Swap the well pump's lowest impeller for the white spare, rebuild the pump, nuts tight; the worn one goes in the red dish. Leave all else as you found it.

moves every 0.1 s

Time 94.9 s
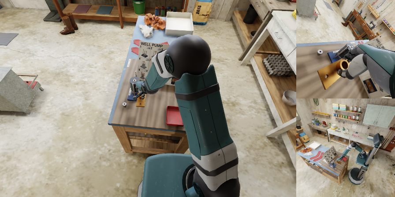C555 R486679379500600500462500592032t516523624i522570625m505570625e518551312 E506556

R480549486500495500500
R480549486500495500500
R481548486500495500500
R484545489500496500500
R489539493
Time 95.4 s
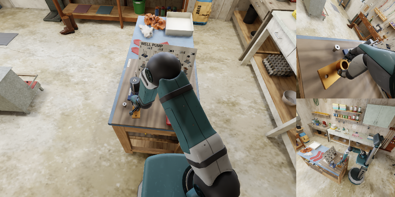C555 R476708372501600499453501588032t516523624i522570625m505570625e507570322 E506556

R494528496500499501500
R498518497
R500509499
R501505500
hold
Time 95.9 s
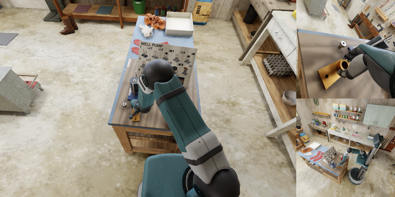C555 R475716372500600499453501588032t516523624i522570625m505570625e504579326 E506556

hold
R500498499
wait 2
R501500500t501519495i498487496m500492497
Rt500507499i499495499m500497499
R501500499500500500500t500499500i500501500m500501500
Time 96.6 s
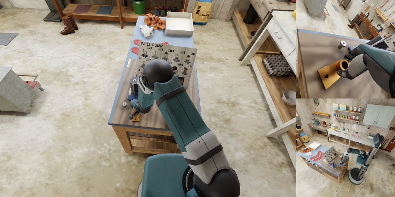C555 R475716372500600500453500588033t515522624i521570625m505570625e504579326 E506556

R501498499t500497500i501503500m500503500
R501493499t500496500i501505500m500505500
R500486500501499500500t500484500i500517500m500517500
R499479501503497499500t500474500i499528500m500527500
R498475504505493497500t500478500i499522500m500522500
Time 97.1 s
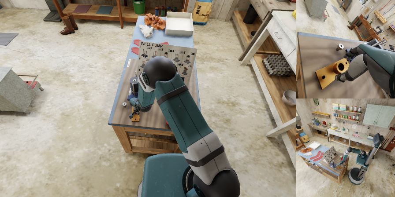C555 R475710372501600503450498587075t515503625i522593626m504592626e505575324 E506556

R496480508512486494500
R494487512519478490500
R492493514524474487500
R492496516527474485500
R492497516529475484500
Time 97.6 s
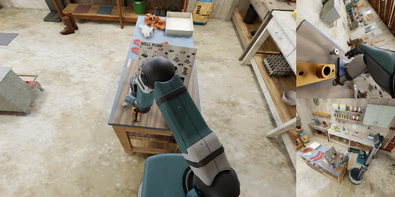C555 R472704381513590542419485557089t515495624i522599626m504598625e504574323 E506556

R493498516530476482500
R493499516529479482500
R494500515528482482500
R495500513524486485500
R496500510520490488500
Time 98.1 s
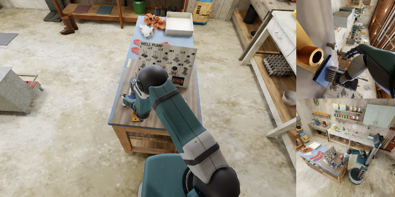C555 R469702390515555582402495521089t515495624i521599626m504598625e500584326 E506556

R498499507514493491500
R499500505509496494500
hold
hold
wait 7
R499499500
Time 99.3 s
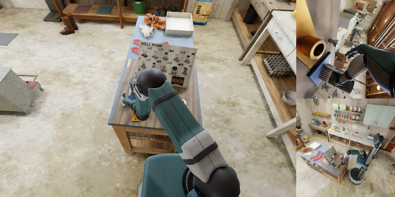C555 R468702392514544588401500516089t515495624i521599626m504598625e499588327 E506556

hold
hold
hold
R502502507500501500500
R503504515500502500500
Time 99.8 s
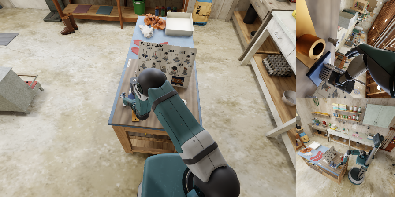C555 R469702394515544588401500517089t515495624i521599626m504598625e499589327 E506556

R505507525500503500500
R507508531500504500500
R507507531500504500500
R507506528500503500500
R506505523500503500500
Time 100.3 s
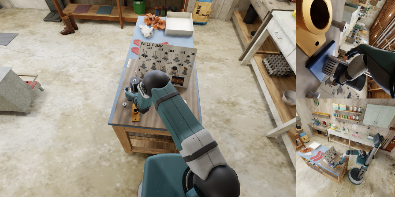C555 R472706408521544587403500523089t515495624i521599626m504598625e503595331 E506556

R504503519500502500500
R503502513
R502501508500501500500
hold
hold
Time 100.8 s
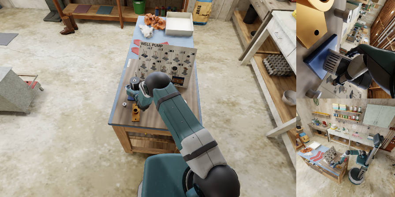C555 R474707413522544587403500525089t515495624i521599626m504598625e505598332 E506556

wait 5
Rt500512500i500488500m500488500
hold
Rt500511500i500489500m500488500
Rt500510500i500491500
Rt500498500i500501500m500495500
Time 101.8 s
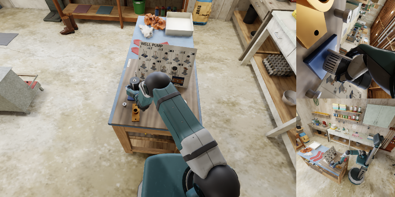C555 R473707413522544587403500525066t516506625i521586626m504586626e505598332 E506556

Rt500505500i500498500m500499500
Rt500515499i499492499m500496499
Rt501527498i499484499m500493499
Rt501528497i499483499m500491499
Rt501528496i500482498m500489498
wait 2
R500496500
R500491500
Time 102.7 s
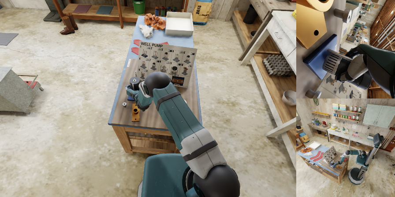C555 R473706413522544587403500525062t516508624i522585625m504585625e505598332 E506556

R500483500
R500478500
R500474500
R501473500
R501472500
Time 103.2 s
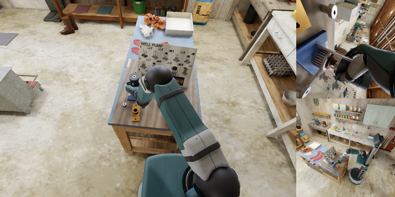C555 R473695413522544587403500525062t516508624i522585625m504585625e506588330 E506556

R501473500
R501473500
R501473500
R500472500
R501473500
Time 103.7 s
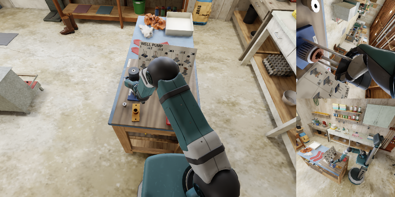C555 R473682413522544587403500525062t516508624i522585625m504585625e508576326 E506556

R502474500
R506477499500501500500
R515483498500502500500
R526492495500504500500
R535503493500505500500
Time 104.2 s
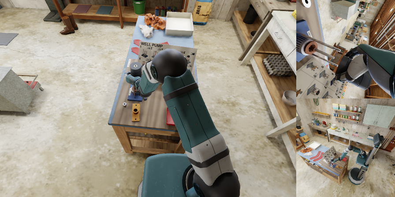C555 R479672412525544586404500527062t516508624i522585625m504585625e511567323 E506556

R540511493500506500500
R539520493500506500500
R534527494500505500500
R529534495500504500500
R526539496501504500500
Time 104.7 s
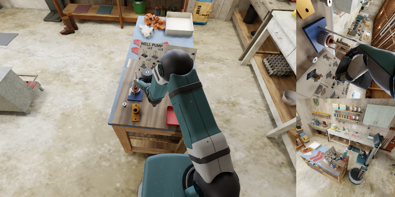C555 R497683408532545583407500536062t516508624i522585625m504584625e517573328 E506556

R524542496501504500500
R523543495500504500500
R522542495500504500500
R521542495500503499500
R518540496500503499500
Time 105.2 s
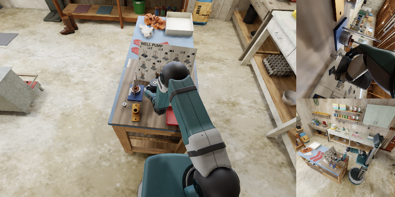C555 R508706406538544581409500542062t516508624i522585625m504584625e520592336 E506556

R513537497500502500500
R507529498
R502521499
R500512500500500500500
R500507500i498482498
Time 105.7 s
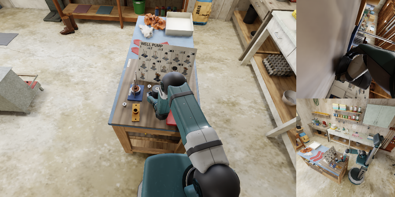C555 R512720405540544581410500544062t516508624i522585625m504584625e521605338 E506556

hold
hold
hold
R500500500t501521498i499486499m501493499
R500501500t500507500i500495500m500498500
Rt500499500i500501500m500501500
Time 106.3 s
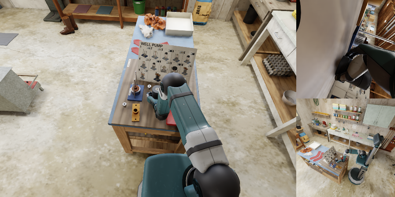C555 R512720405540544581410500544063t516507624i521585625m504584625e521606339 E506556

R500499499t500497500i500504500m500503500
R498496495t500496500i500506500m500506500
R495492490500499500500t500487500i500514500m500515500
R492486483500498500500t500489500i500510500m500512500
R491482478500497500500t500494500
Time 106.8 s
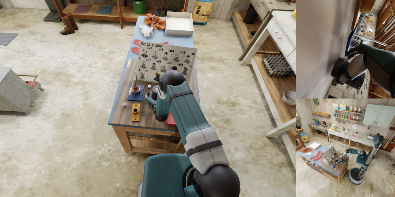C555 R509716400538544581409500542090t516494625i521599625m504598625e520603338 E506556

R490480477500497500500m501501500
R491482479500497500500
R494487484
R496492490500498500500
R498496496
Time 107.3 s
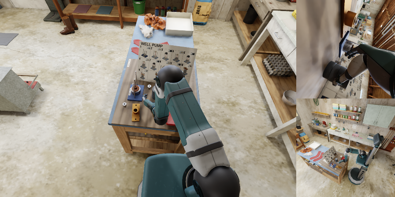C555 R505709392534544583408500538089t516495625i521599625m504598625e516594336 E506556

hold
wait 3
Rm500499500
Rt499499500i498502500m499486498
Rt499496499i496505499m500459483
Rt500494499i495506499m501452464
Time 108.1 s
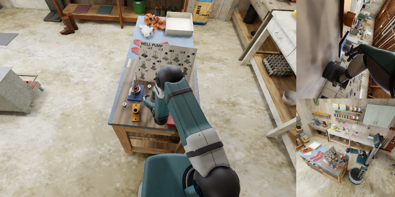C555 R505709392534544583408500538079t515492624i518602625m504571617e516594336 E506556

Rt500495499m502462454
Rt500496499i498502499m502483465
hold
hold
hold
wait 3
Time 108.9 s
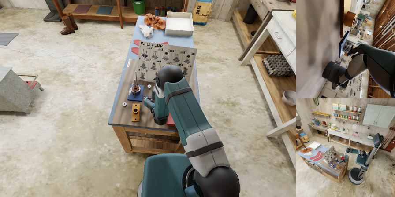C555 R505709392534544583408500538072t515488623i516605623m506544575e516594336 E506556

R499499501499500501500t500501501i499498501
R496492504496502506500t500512502i499481502
R491483507492506514500i500482502
R485471513486510523500t500514501
R481463517482514530500i500491499
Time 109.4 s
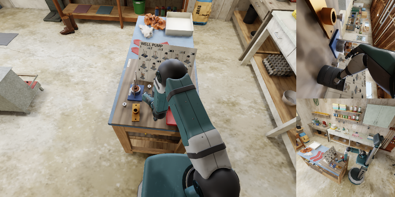C555 R502703394531559575412487546052t515499626i515588626m506544575e516585333 E506556

R479459519480517532500i500489500
R479460519479518533500t500503498i500488500
R479461519479520532500t500509499i500489500
R479461519480521532500t500511500i500495500
R479462519480522531500t500512500i500496500
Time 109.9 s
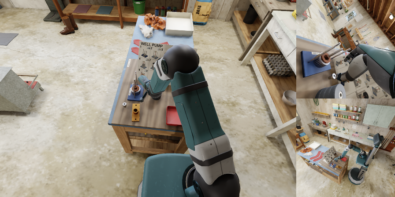C555 R489682404501593537453468582031t515512624i515573625m506544575e518565324 E506556

R479464519480523530500t500511500
R480471519480524529500t500501500i500496500
R481480518481525528500t501508499i501488498m500500498
R482491517482525526500t500504500i500499500m500500499
R484499515484523523500t501510498i501493498m500500499
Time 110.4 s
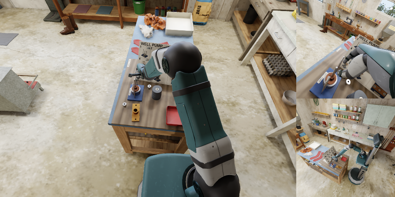C555 R478672412464593513506489599017t516522624i516566625m506544573e518561322 E506556

R488502511488518517500t499501501i499506501m500500501
R493502507493511511500
R497501503497506505500t499497501
Rt500499500
R500500500500500500500
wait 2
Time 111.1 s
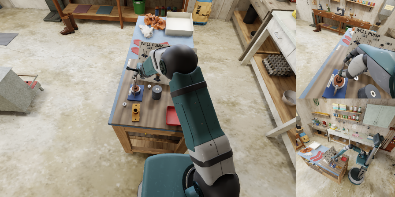C555 R474672415453588510521500598019t515523624i515571626m506544574e517564323 E506556

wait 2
R501504500
R501510500
R501517500
R501522500
R502527500
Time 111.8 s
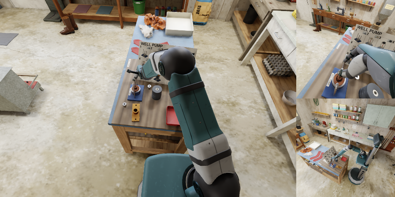C555 R475679415454588510521500598019t515523624i515571626m506544574e516568326 E506556

R502530500
R501532500
R500533500
R500532500
R501530500
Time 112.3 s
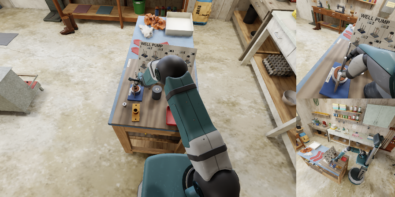C555 R475695415454588510521500598019t515523624i515571626m506544574e514580331 E506556

R501525500
R501519499
R501512500
R501507500
hold
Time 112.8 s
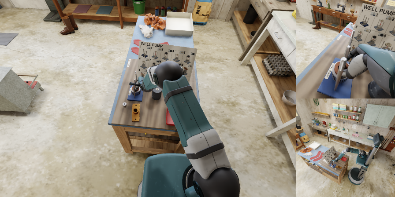C555 R475704415454588510521500598019t515523624i515571626m506544574e514587333 E506556

hold
hold
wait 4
Rt500512500i501487500
hold
Rt500505500i500495500
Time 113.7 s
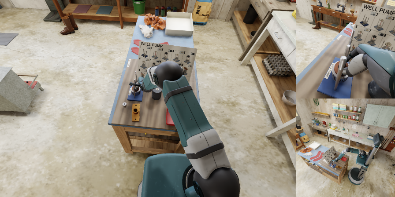C555 R475704415454588510522500598007t516531625i516562626m506544574e514587333 E506556

Rt500506499i500494498m500500499
Rt500506498m500500497
Ri501494498
Rt500507498i501493498m500500497
Rm500500497
R500500500m500500497
Rm500500497
hold
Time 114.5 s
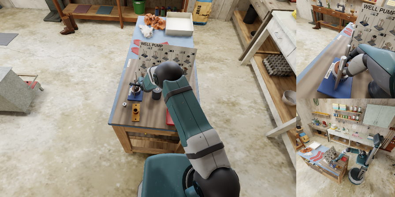C555 R475704415454588510522500598006t516532624i515561625m507544568e514587333 E506556

R500498500m500500497
R500494500
R500488500
R500481500
R500474500
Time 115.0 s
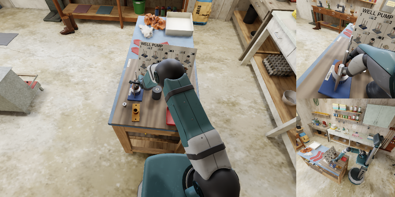C555 R475698415454588510522500598006t515532624i515561625m507544566e514584332 E506556

R500470500
R500469500
R500470500
R500469500
R500469500
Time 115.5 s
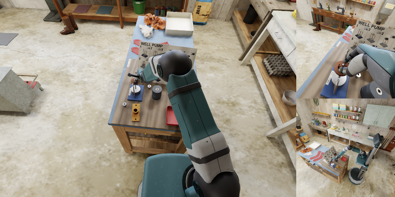C555 R475682415453588510522500598006t515532624i515561625m507544566e516572327 E506556

R500469500
R500470500
R504474497500501500500
R511482491
R522494483500503500500
